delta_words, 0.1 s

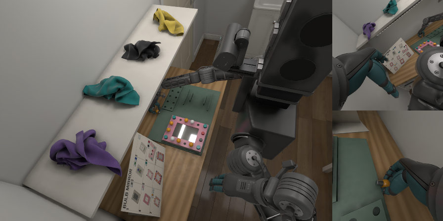R -210 1227 791, 24 97 -9, -88 18 -44, 24, tips 15 25 125, 24 65 126, 6 64 125, -10 41 66. L 140 675 120, 0 100 0, 93 0 -36, 96, tips 15 12 123, 21 -106 124, 4 -106 125, -13 -107 122. Base. Camera 1250, -9 84 54, 99 11 0

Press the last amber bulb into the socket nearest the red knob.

R right 0 close 17t501514496i499494498m500497498r500500497
